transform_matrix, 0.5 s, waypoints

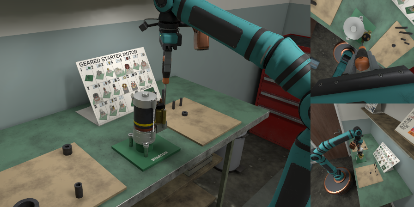R 528 -50 343, 0 0 -100, 66 -75 0, 31. Base. Camera 8 739 654, 52 -73 -44, -80 -59 4
matrix: 0.750 0.662 -0.003 0.528 0.662 -0.750 0.003 -0.050 0.000 -0.004 -1.000 0.343; gripper: 0.031
base: 0.000 0.000 0.000

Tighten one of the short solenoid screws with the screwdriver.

matrix: -0.297 0.955 -0.001 0.527 0.955 0.297 -0.004 -0.049 -0.003 -0.003 -1.000 0.344; gripper: 0.022
